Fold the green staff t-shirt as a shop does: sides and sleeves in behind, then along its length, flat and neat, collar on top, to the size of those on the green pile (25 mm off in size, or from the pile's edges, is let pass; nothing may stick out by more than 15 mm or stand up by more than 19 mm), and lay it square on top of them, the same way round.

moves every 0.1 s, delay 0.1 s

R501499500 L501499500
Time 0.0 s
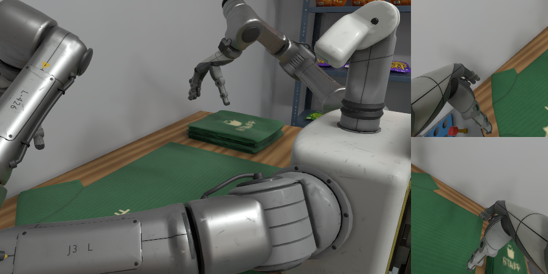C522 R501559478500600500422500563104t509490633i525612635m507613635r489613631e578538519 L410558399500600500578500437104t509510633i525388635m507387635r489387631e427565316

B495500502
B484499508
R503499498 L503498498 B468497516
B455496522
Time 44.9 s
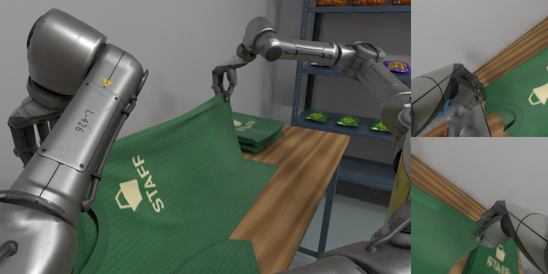C522 R514566505500600500415500552000t518544633i524561635m506561635r489556631e623536502 L433563371500600500585500448000t519447631i527437636m506441635r489445631e467555280

R488512507500500500500t501513495 L487513508500500500500t503473484
R488513507t501513495 L488513507t503473484
R488513508500500500500t501513495 L487513507500500499500t503473484
R487513508500500499500t501513495e485503500 L487513507t503473484
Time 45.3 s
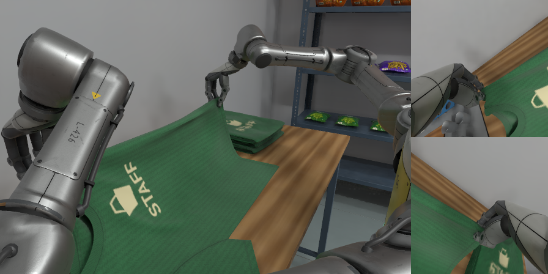C522 R509572509501600499414501552000t518544633i524561635m506561635r489556631e618539503 L427569375501600499585499448000t519447631i527437636m506441635r489445631e466559284

R487513507499500499500t501513495e484504500 L487513507499500499500t503473484
R488512506t501513495 L488513507t503473484
R489513507500501499500t501513495 L488513508t503473484
R489513507500500499500t501513495 L488514508500500499500t503473484
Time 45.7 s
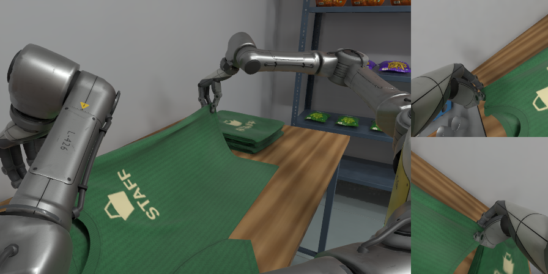C522 R503578512503600498414503552000t518544633i524561635m506561634r489556631e613541503 L422575378503600498585497448000t519447631i527437636m506441635r489445631e465562288

R488513507499500499500t501513495 L487514507t503473484
R488513507t501513495 L487513507499500499500t503473484
R489513507500500499500t501513495 L488513507499499499500t503473484
R489513507500500498500t501513495 L488513507499499499500t503473484
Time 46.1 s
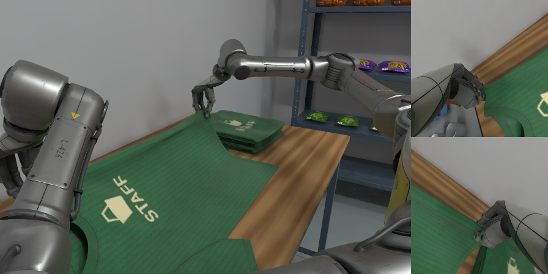C522 R498584515504600497415505552000t518544633i524561635m506561634r489556631e607544504 L416581382505600497585495448000t519447631i527437636m506441635r489445631e464564292

R488513507499500498500t501513495 L488514507499500499500t503473484
R488514507499500498500t501513495 L488514507499500498500t503473484
R489514507499500498500t501513495 L488514507499500498500t503473484
R489513506499500498500t501513495 L488514507499500498500t503473484
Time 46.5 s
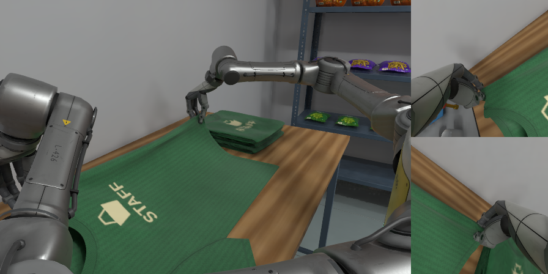C522 R493590518508600495415509552000t518544633i524561635m506561634r489556631e600547503 L411587385508600495585491448000t519447631i527437636m506441635r489445631e463567298

R489513506499500498500t501513495 L488514507499500498500t503473484
R489513507499500498500t501513495 L488514507498500498500t503473484
R489514507499500498500t501513495 L488514507498500498500t503473484
R489514507499500497500t501513495 L488514507498500498500t503473484
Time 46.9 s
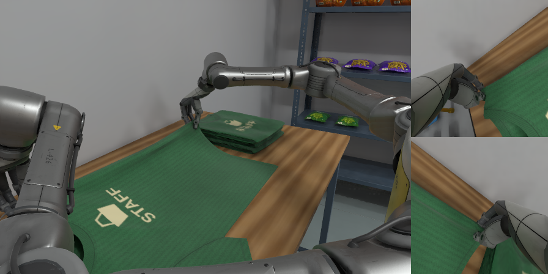C522 R488596521511599493415513551000t518544633i524561635m506561634r489556631e593550502 L405594388511599493585487448000t519447631i527437636m506441635r489445631e462568304

R490514506499500497500t501513495 L488514507499500498500t503473484
R490513505498500497500t501513495 L488514506499500498500t503473484
R490514505498501497500t501513495 L489515506498500497500t503473484
R490514506499501497500t501513495 L490516506498500497500t503473484
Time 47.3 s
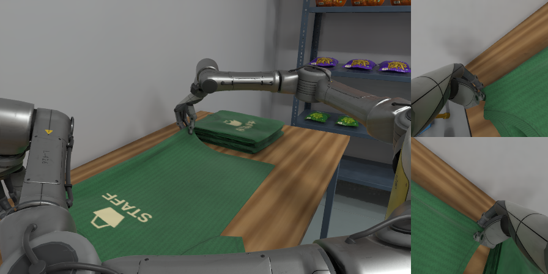C522 R483602524516598490416519551000t518544633i524561635m506561634r489556631e585553500 L400600391515598491584482449000t519447631i527437636m506441635r489445631e462570311

R490514506499500497500t501513495 L490516507498500497500t503473484
R491514505499500497500t501513495 L490516506498500498500t503473484
R492512505499500498500t501513495 L491514506498500498500t503473484
R493511504499500498500t501513495 L492512504499499498500t503473484
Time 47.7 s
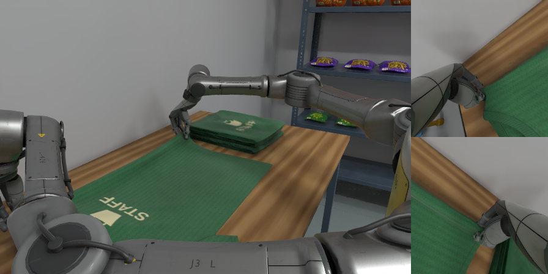C522 R479609527521597487417524551000t518544633i524561635m506561634r489556631e576556496 L396607394520597487583476449000t519447631i527437636m506441635r489445631e463570321

R494508503499500498500t501513495 L494509504499500498500t503473484
R497505501t501513495 L496507502499500499500t503473484
R499502500t501513495 L499503500t503473484
Rt501513495 L501500499t503473484
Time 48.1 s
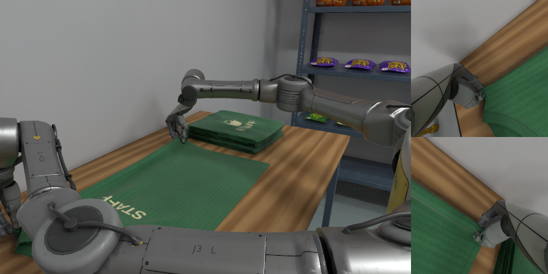C522 R476613528523596485418527550000t518544633i524561635m506561634r489556631e569558493 L392612396524596486582472450000t519447631i527437636m506441635r489445631e464570328

Rt501513495 Lt503473484
Rt501513495 Lt503473484
Rt501513495 Lt503473484
Rt501513495 Lt503473484
Rt501513495 Lt503473484
Rt501513495m500496499 Lt503473484
R501499499t501510496i499492497m500497499r500501500 L501499499t502479489i495521491m500508496r500499500
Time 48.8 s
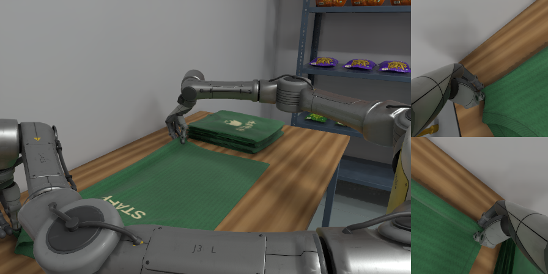C522 R476613528523596486418527550000t518544633i524561635m506561634r489556631e569559492 L392612396523596486582473450000t519447631i527437636m506441635r489445631e464570328

R500499500t500502499i500497499m500499500r500504500 L500499500t500495498i497512496m500503499r500496500
R499498500t499494501i500502500m500503501r500508500 L499498501t497512503i498501499m501496501r500491500
R499498500m500502500r500506500e492498494 L499498501500500501500t498512503i499503499m501499500r500495500
R500498500t499492501i500505500m500505500r500506500 L500498500501500501500t497516503i499500499m501496500r500495500
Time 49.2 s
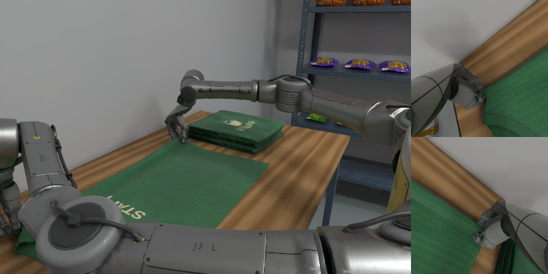C522 R475613529523596486418527550005t517541634i525562635m506562635r489562631e569559492 L392612397523596486582473450000t518454633i525437636m506439635r489439631e464570330

R500498500501500501500t499496501i500502500m500502500r500501500 L500499500501500501500t499507502i500500499m500499500r500499500
R500499500t499496500i500504500m500504500r500504500 Lt499505500i500496500m500496500r500496500
R500499501t500499500i500501500m500501500r500502500 L500499500t500499500i500498501m500499500r500498500
R499499500500500501500t499497500i500504500m500504500r500505500 L500498500501500501500t500502499i500495500m500496500r500496500
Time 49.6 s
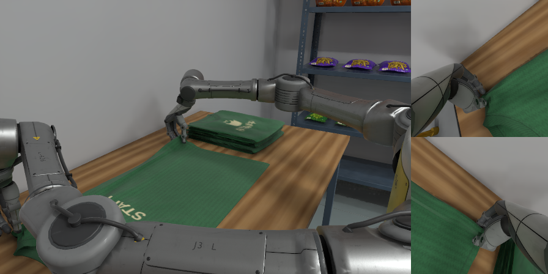C522 R475613529522597487418526550015t516535634i525566635m506566635r489566631e568558492 L391612397522597486582474450012t516464635i525436635m507436635r489436631e464570330

Rt500499500i500501500m500501500r500501500 L500498500t500501500i500499500m500499500r500499500
R500498500501500501500t499496500i500504500m500504500r500504500 L500499500t499504500i500496500m500496500r500496500
R500498500t500499500i500501500m500501500r500501500 L500499500500500501500t500501500i500499500m500498500r500499500
R500499500t499496500i500504500m500504500r500504500 L500499500t499504500i500496500m500495500r500496500
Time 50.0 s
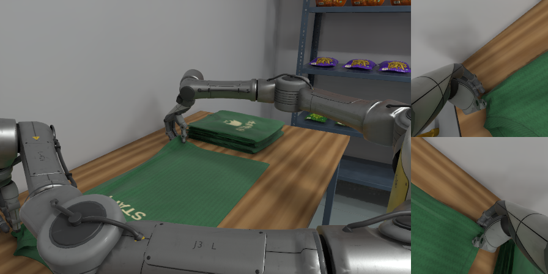C522 R474612530521597487417525550021t515532634i525569635m506569635r489570631e568558491 L390612397521597487583475450017t516466634i525433635m507433635r489432631e464570330

R499499500500500501500t500499500i500501500m500501500r500501500 L500498500501500501500t500501500i500499500m500499500r500499500
R499498500501500502500t499496500i500504500m500504500r500504500 L500498501501500501500t499504500i500496500m500497500r500496500
R499497500t500499500i500501500m500501500r500501500 L500498500501500501500t500501500i500499500m500499500r500499500
R498494501502500502500t499496500i500504500m500504500r500504500 L499495501501500503500t499504500i500496500m500496500r500496500
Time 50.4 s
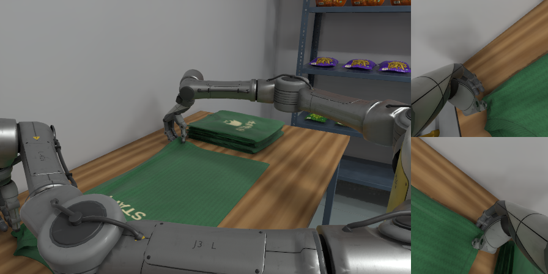C522 R473612530520597488417523550027t515529634i525572635m506572635r489573631e567558491 L389612398520597488583476449023t515469634i525429635m507430635r489429631e464570330

R496491502502500504500t500499500i500501500m500501500r500501500 L498491501502500504500t500501500i500499500m500499500r500499500
R497486501503500505500t499496500i500504500m500504500r500504500 L498488501503500505500t499504500i500496500m500496500r500496500
R498483501503500505500t500499500i500501500m500501500r500500501 L499485500503500505500t500501500i500499500m500499500r500499500
R500482500503500505500t499496500i500504500m500504500r500503500 L501483499503500504500t499504500i500496500m500496500r500496500e499494493
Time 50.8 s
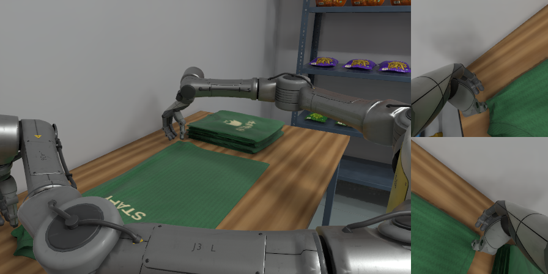C522 R471608532515599491416517551033t515526634i525576635m507575635r489576631e568557492 L388608399514599491584483449030t515472634i525426635m507426635r489426631e464570329

R501482499502500504500t500499500i500501500m500501500r500501500 L502483498503500504500t500501500i500499500m500499500r500499500
R502482498502500504500t499496500i500503500m500504500r500504500 L502483498503500504500t499504500i500497500m500496500r500496500
R502482497502500504500t500499500i500501500m500501500r500501500 L503483498502500503500t500501500i500499500m500499500r500499500
R503483498502500503500t499496500i500504500m500504500r500504500 L504482497502500503500t499504500i500496500m500497500r500497500
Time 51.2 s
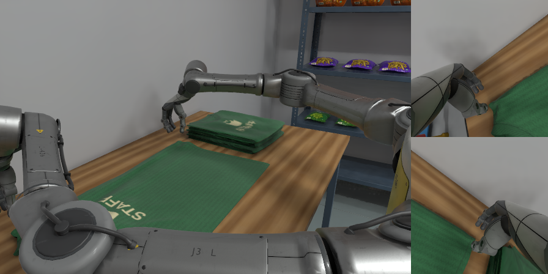C522 R471601532509599495415510552039t514523634i525578635m507579635r489579631e572555494 L388601399509599495585490448035t514475634i525423635m507423635r489422631e463568323

R503483498501500502500t499494500i500506500m500506500r500506500 L506482497t499506500i500494500m500494500r500494500
R503487498t499491499i500509500m500509500r500509500 L504488497501500501500t499509500i500491500m500491500r500491500
R502494499500500501500m500507500r500507500 L502494498t499509500i500491500m500491500r500491500
Rt499496500
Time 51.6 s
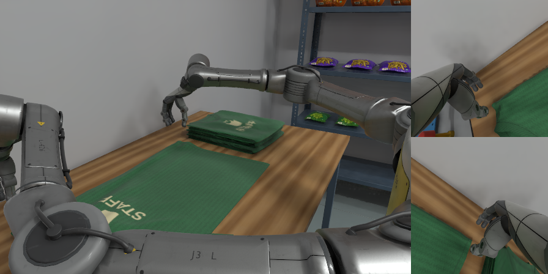C522 R471596531506600496415507552054t513516634i525586635m507586635r489587631e575552495 L389596398506600496585493448051t513482634i525415635m507415635r488415631e462566320

hold
Lt500499500i500501500m500501500r500501500
R504496496t500499500i500501500m500501500r500501500 L505496498t500501500i500499500m500499500r500499500
R508493494501500501500 L509493495501500501500i500500501m499500500r500499500
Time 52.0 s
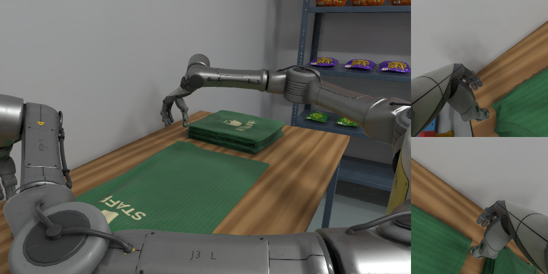C522 R471596531506600496415507552059t512513634i525588635m507589635r489589631e576552495 L389596398506600496585493448057t513486634i525412635m507412635r488412632e462566320

R514488491t500498500i500503500m500502500r500503500e513494506 L514488491501500502500t499504500i500497500m500497500r500497500
R518484489501500502500t500499500i500501500m500501500r500501500e519492508 L519485488501500502500t500501500i500499500m500499500r500499500
R522481486501500502500t499496500i500504500m500504500r500504500e525489508 L524482486501500502500t499504500i500496500m500496500r500496500
R526481484501500502500t500499500i500501500m500501500r500501500 L527480484502500502500t500501500i500499500m500499500r500499500
